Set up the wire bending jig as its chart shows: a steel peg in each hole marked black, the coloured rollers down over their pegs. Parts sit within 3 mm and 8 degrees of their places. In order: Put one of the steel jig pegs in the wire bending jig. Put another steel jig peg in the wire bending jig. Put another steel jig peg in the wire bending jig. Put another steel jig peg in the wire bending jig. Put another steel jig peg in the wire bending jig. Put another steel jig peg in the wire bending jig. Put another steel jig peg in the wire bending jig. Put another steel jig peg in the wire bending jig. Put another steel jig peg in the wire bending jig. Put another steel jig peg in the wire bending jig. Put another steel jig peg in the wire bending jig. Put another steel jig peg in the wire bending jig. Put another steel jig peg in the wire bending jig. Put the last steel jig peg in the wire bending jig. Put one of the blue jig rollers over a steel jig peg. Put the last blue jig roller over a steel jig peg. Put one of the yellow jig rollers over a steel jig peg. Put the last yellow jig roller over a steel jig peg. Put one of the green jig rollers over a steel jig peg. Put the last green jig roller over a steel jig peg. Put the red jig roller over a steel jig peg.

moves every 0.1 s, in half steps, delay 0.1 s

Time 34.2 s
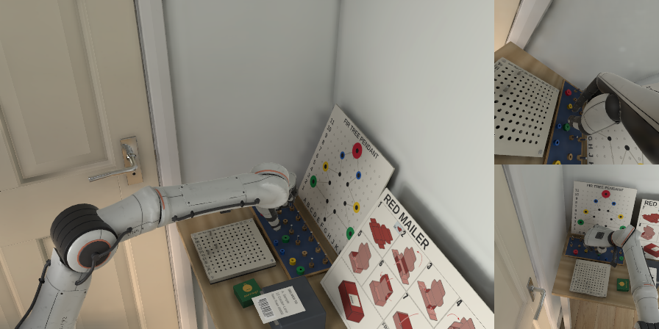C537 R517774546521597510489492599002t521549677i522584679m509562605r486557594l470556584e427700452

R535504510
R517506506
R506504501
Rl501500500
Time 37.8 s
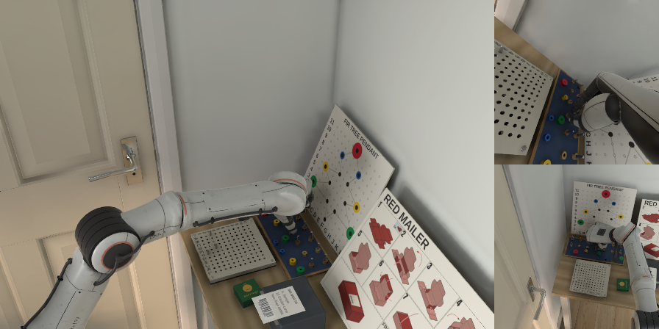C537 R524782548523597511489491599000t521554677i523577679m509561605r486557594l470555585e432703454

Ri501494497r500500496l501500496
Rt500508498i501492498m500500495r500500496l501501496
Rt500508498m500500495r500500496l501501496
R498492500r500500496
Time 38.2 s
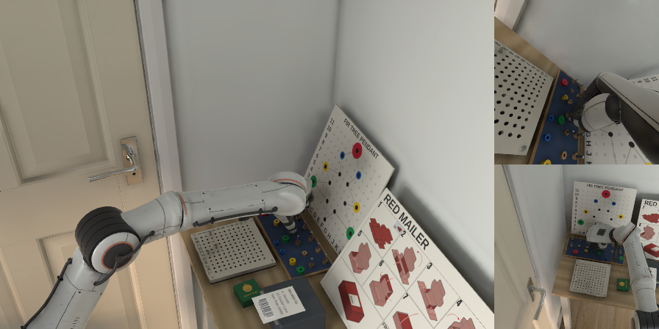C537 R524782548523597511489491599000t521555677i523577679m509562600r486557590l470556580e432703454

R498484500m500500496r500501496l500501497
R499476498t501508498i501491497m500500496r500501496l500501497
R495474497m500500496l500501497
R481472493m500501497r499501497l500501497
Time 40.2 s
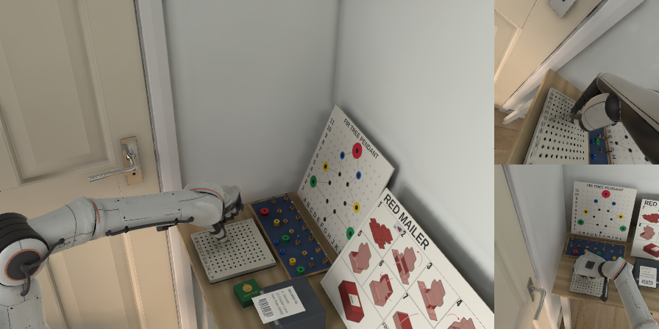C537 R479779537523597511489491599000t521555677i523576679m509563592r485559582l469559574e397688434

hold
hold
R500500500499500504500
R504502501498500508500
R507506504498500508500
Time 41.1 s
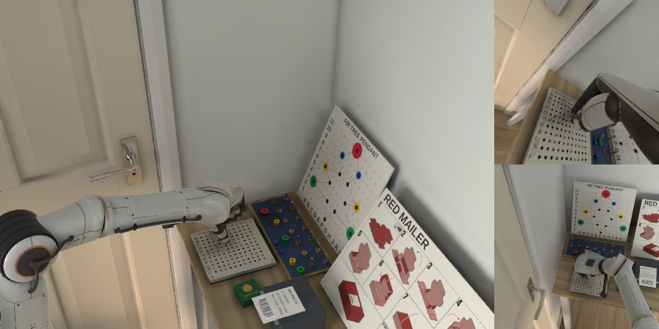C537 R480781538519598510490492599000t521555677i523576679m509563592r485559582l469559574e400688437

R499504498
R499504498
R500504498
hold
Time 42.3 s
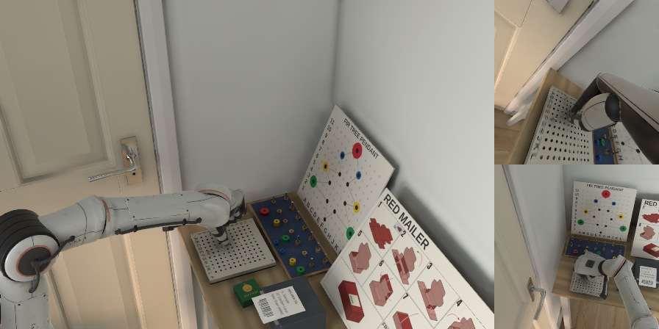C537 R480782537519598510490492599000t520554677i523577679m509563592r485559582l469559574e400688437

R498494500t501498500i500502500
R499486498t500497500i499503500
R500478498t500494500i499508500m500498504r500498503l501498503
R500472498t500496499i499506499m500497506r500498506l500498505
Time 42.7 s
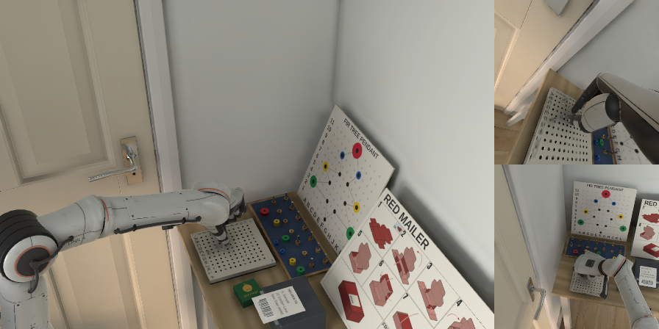C537 R480780537519598510490492599000t521550677i523580679m509562593r486559582l469558575e400688436

R507472504500502500500t501499499i500503499m500497506r500499505
R522472511500508500500m500498505r500500503
R542482521500514500500m500500503r500500503l501500502
R565492530500520498500m500500503l501500502
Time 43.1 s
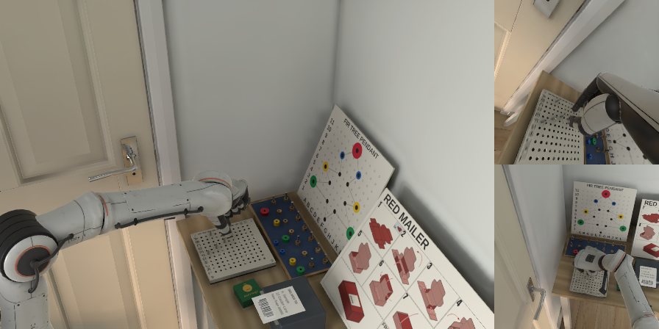C537 R485774540519598509496492600001t521549676i523583678m509559600r486557588l469556579e402689438

R579498538501524496500m500501503r500500503l501500502
R585498541501526496500r500500503l500500502
R589498542501526496500m499501502r500500503l500500502
R589498542501526494500m499501502r500500503l500500502
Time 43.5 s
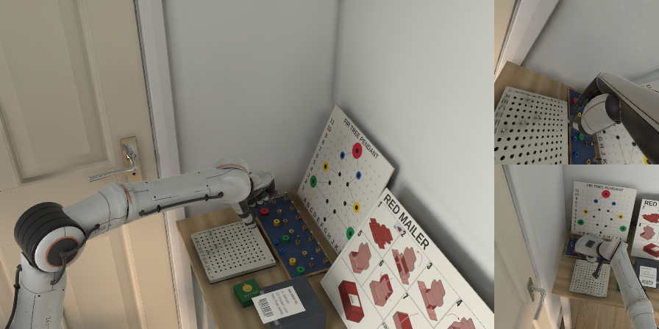C537 R503774549521598504514493599001t522549676i523583678m509560603r486557592l469556582e413693447

R589498542501528494500l501500502
R589496542502528492500m500501502
R579498538502524492500m500501501l501499501
R564500532501520494500
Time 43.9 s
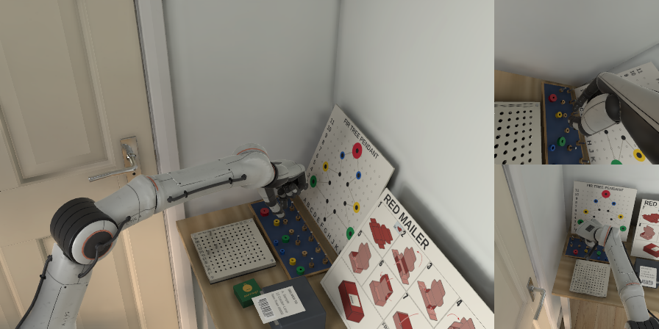C537 R522775557523597499533493594002t522549676i523583678m509561606r486557594l470556584e424700458

R548502524501516494500
R528506513
R511506505
R504502501501502496500
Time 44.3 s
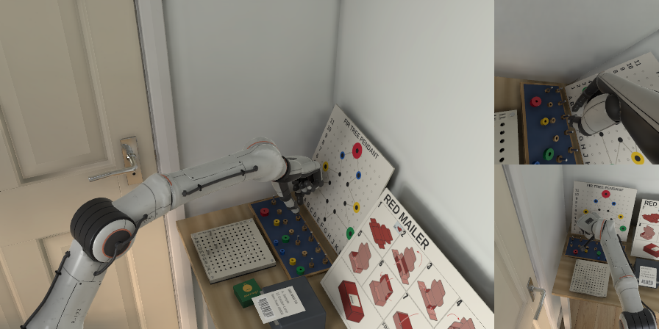C537 R529776561525597497540492591002t522549676i523583678m509562606r486557594l470555584e428704462

hold
hold
hold
hold
R497510497
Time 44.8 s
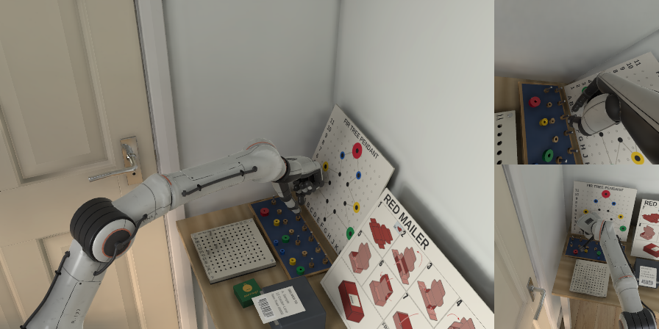C537 R530776561526597497541492591002t522549676i523583678m509562606r486557594l470555584e428704462

R497520497
R499522498
R499518498t500502500i500499500
R499514498t500504500i500496500
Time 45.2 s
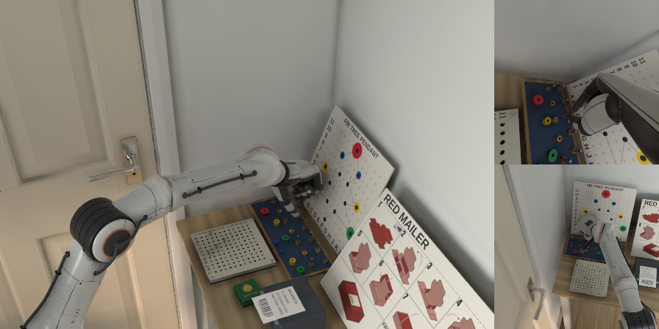C537 R529780561526597497541492591002t522549676i523583678m509562606r486557594l470555584e428704462

R500510498
Rt499504500i500496500
Rt500504500i501496500
Ri501496500
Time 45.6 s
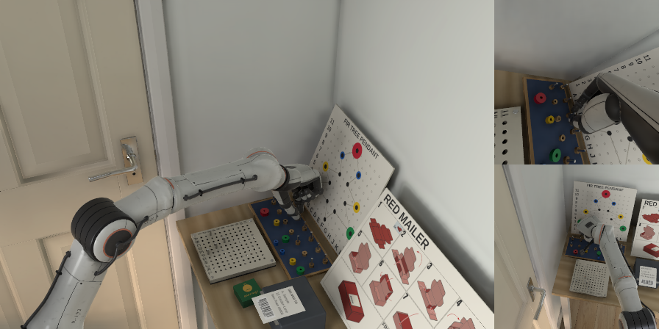C537 R529782561526597497541492591000t521554676i523579678m509562606r486557594l470555584e428704463

Rt500499500i500499500
R498498500t500503499i500497499m500500499r500500499l500500499
Rt501506498i501495498m500499495r500500496l501500496
Ri501495498
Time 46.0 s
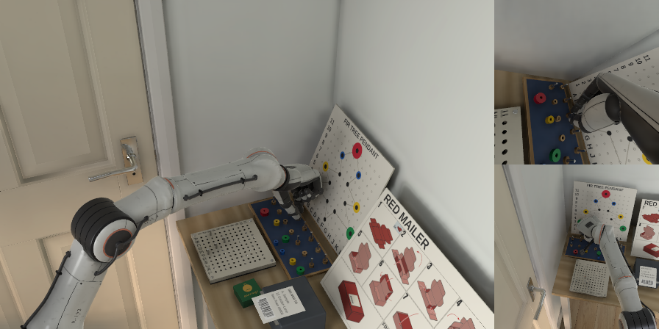C537 R529782561526597497541492591000t521554677i523578678m509562605r486557593l470555584e428704463

Rt501506498i501495498m500500495r500500496l501501496
R499494498m500500495r500500496l501501496
R499488498r500500496
R500480498m500500496r500501496l500501497
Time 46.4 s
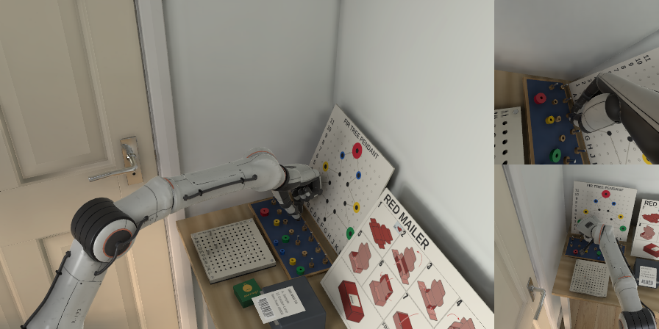C537 R529782561526597497541492591000t522555676i524577678m509562598r486557588l470556578e428704462

R500474500m500500496r500501496l500501497
R491472494
R477474484500502500500m500501497r499501497l500501498
R458480471500504500500
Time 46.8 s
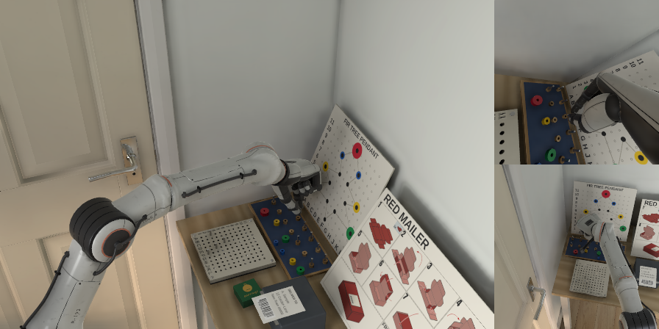C537 R527776559526597497541492591000t522555676i524577678m509562593r486558583l470558575e425702460

R440488461500506500500m500501498r499502498
R425496453500506500500
R420498450500506500500
R419498445500508502500
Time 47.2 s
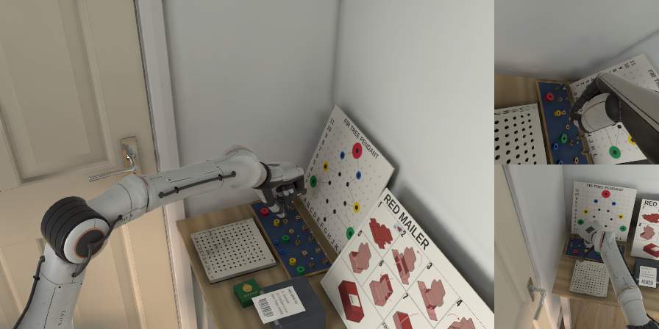C537 R514775551526596497545491589000t522555676i524577678m509563592r485559581l469558574e412693450

R417498445498508501500
R417498445498508501500
R419500445497508503500
R419498445497508503500
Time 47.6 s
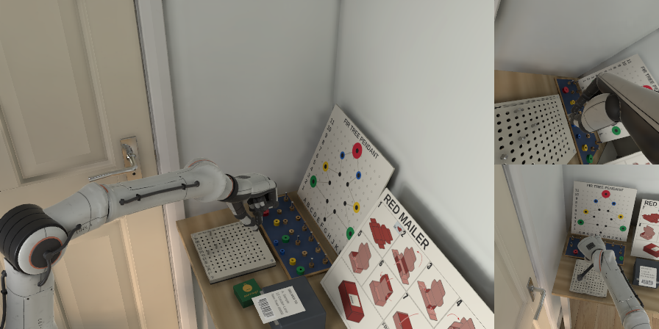C537 R494775538526596496551490586000t522555676i524577678m509563592r485560581l469558574e397688436

R418498447497508503500
R425502451497506503500
R440512461498506501500
R459518474
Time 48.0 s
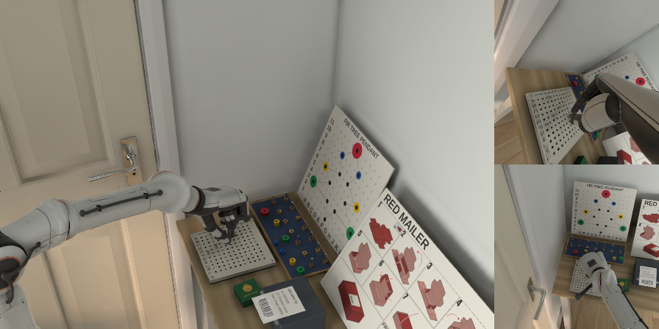C537 R480775528526596495554490583000t522555676i524577678m509563592r485560581l469558574e386687424

R481520487
R495516497
hold
hold
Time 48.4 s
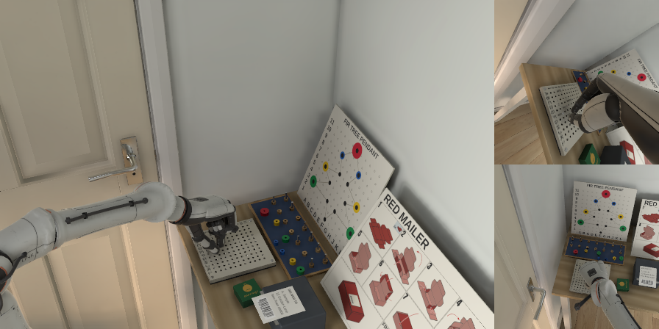C537 R476779526525596494555491583000t522555676i524577678m509563592r485560581l469558574e385687422

R498498500500500502500
hold
R500498498
hold
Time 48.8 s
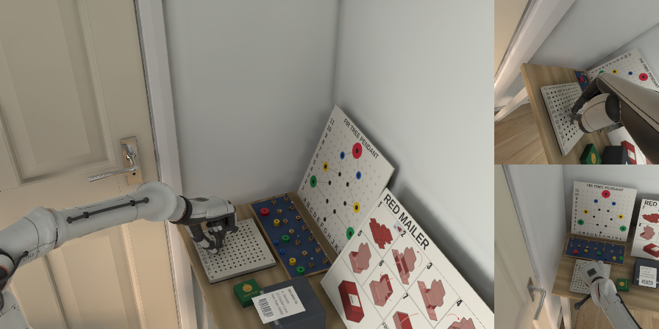C537 R476779526525597493555492583000t522555676i524577678m509563592r485560581l469558574e385687423

hold
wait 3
R502500500
hold
hold
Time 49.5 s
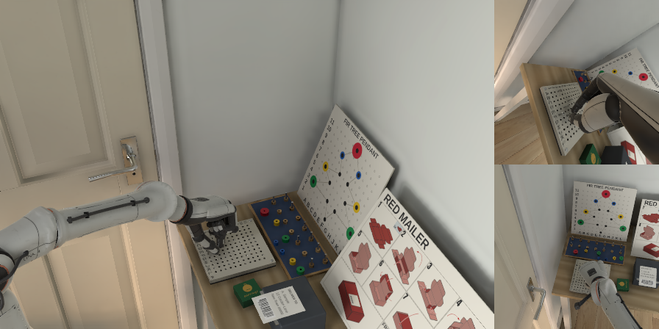C537 R476779526525597493555492583000t522555676i524577678m509563592r485560581l469558574e385687423

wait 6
R500500498500502502500
R503504497501502506500
R505504497501500506500
R506506499
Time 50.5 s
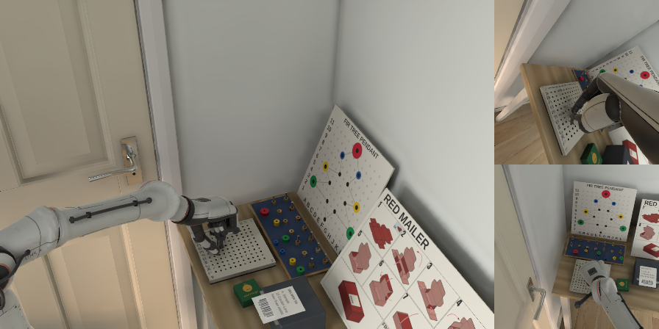C537 R476780526521597493556493582000t522555676i524577678m509563592r485560581l469558574e386687424

R506506499
R502504499
R499504498
R498504500
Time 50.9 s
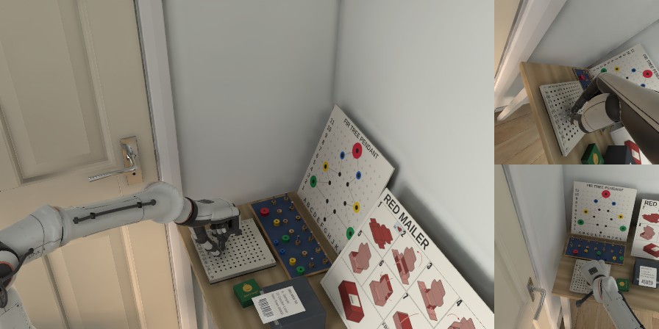C537 R477782526521597493556494583000t522555676i524577678m509563592r485560581l469558574e386687425

R500504500
R500504498
R500504498
hold
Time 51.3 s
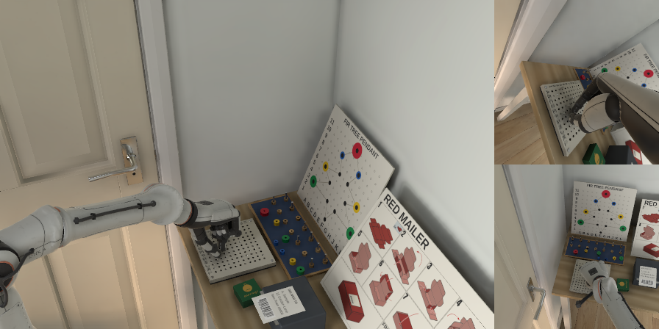C537 R477783526521597493556494582000t522555676i524577678m509563592r485560581l469558574e387687425

hold
hold
Rt500503499i500497499
R498500500t500501500i500499500
Rt500499500i500501500
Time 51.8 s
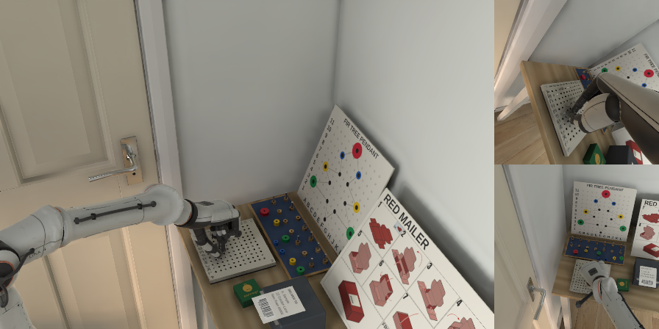C537 R477783526521597493556494582000t521555676i523578678m509563592r485560581l469558574e387687425

Rt500498500i500502500
R500492498t500498500i500502500
R500482498t500497500i499503500
R500472498i499504500m500500501r500500501l500500501
